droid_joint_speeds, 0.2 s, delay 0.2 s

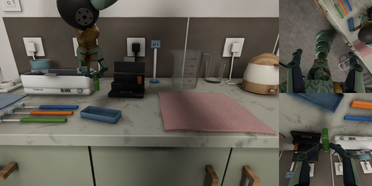R joints -53 138 35 111 63 -60 22, 460 -251 100, 46 -34 -82, 59 81 0, 10, tips 0 -10 97, 0 11 97. L joints 138 10 -100 79 -48 97 -23, 357 -30 352, 0 0 -100, 0 -100 0, 83, tips 0 50 96, 0 -49 97. Torso joints 368. Camera 101 -66 196, 67 -65 -35, -70 -72 0

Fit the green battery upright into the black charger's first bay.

[-0.16, -0.07, -0.06, -0.80, 0.34, 0.45, -0.78, 1.00, 0.000, 0.000, 0.000, 0.000, 0.000, 0.000, 0.00, 0.00, 0.00, 0.00, 0.00, 0.00, 0.00, 0.00, 0.000, 0.000, 0.000, 0.000, 0.000, 0.000, 0.000]
